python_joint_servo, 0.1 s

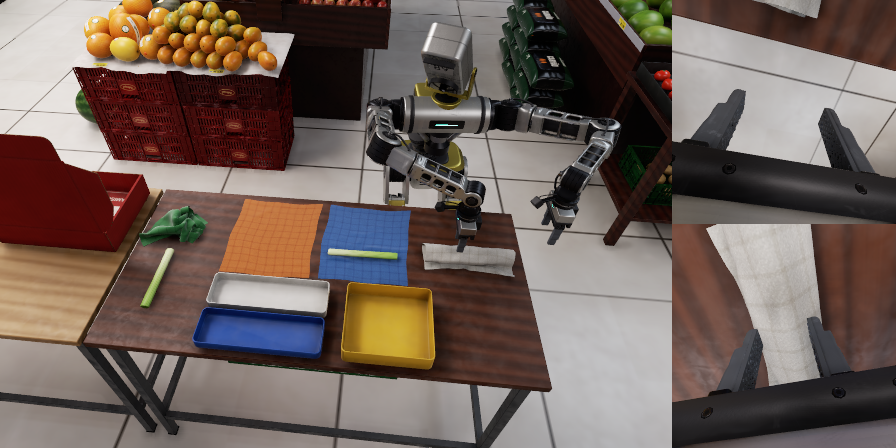R joints 105 5 -111 81 -71 73 -14, 451 25 80, 0 1 -100, -100 9 0, 45. L joints 106 57 -101 98 -81 91 -54, 454 288 139, 0 0 -100, -100 9 0, 72. Torso joints 340. Base. Camera 1411 -358 1159, -69 -1 -72, -1 100 0
right.servo_j([1.834, 0.093, -1.941, 1.416, -1.242, 1.278, -0.253])
right.gripper.move(0.045)
left.servo_j([1.846, 0.995, -1.759, 1.718, -1.418, 1.591, -0.949])
left.gripper.move(0.072)
torso.move(0.340)
base.move(0.000, 0.000, 0.000)

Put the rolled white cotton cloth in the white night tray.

right.servo_j([1.852, 0.189, -1.952, 1.511, -1.260, 1.268, -0.256])
right.gripper.move(0.066)
left.servo_j([1.802, 0.916, -1.758, 1.726, -1.433, 1.543, -0.865])
left.gripper.move(0.084)
